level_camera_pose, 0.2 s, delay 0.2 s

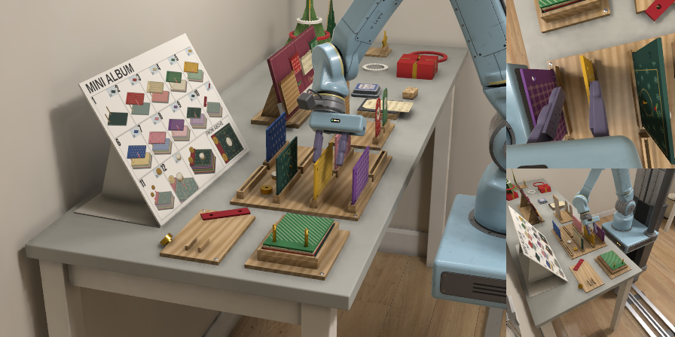R 117 596 1517, -18 83 -53, -94 1 34, 34. Camera 683, -1 38 93, 100 2 0
R529649629482583447406501534034

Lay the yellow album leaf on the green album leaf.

R529649629482583447406501534000
